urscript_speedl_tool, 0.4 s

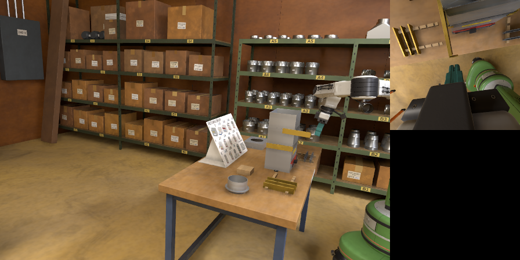R 692 342 1522, -19 98 10, 47 0 88, 1. Base. Camera 604, 1 22 97, 100 -4 0

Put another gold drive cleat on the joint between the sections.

speedl(in_tool([0.140, -0.001, 0.043, 0.00, 0.39, 0.00]), a=5)
rq_move(255)
set_base([0.000, 0.000, 0.000])
